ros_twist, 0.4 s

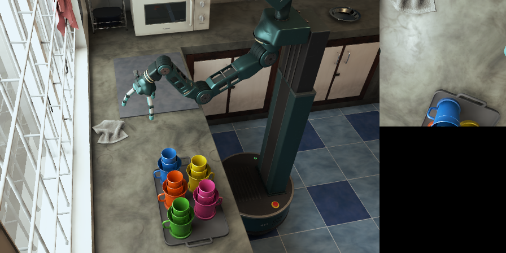R 662 77 264, 14 -3 -99, -98 16 -14, 148, tips 0 -85 152, 73 42 152, -73 42 152. Base. Camera 719 1382 1375, -15 -71 -69, -98 19 1

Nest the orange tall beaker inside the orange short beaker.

finished: true
